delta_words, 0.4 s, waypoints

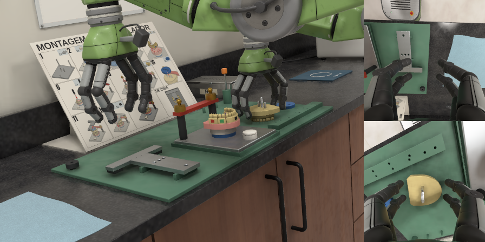R 160 290 1154, -1 100 0, -89 -1 -46, 84, tips 18 -50 147, 18 50 147, -18 50 147, -18 -50 147. L -132 178 821, 0 100 0, -66 0 -75, 53, tips 18 35 146, 18 -35 147, -18 -35 147, -18 35 147. Base. Camera 327, -3 25 97, 99 13 0

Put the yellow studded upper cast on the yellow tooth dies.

R right 0 close 11t500507500i500495500m500494500r500506500 L right 0 open 1t500499500i500500500m500500500r500500500 B500500500
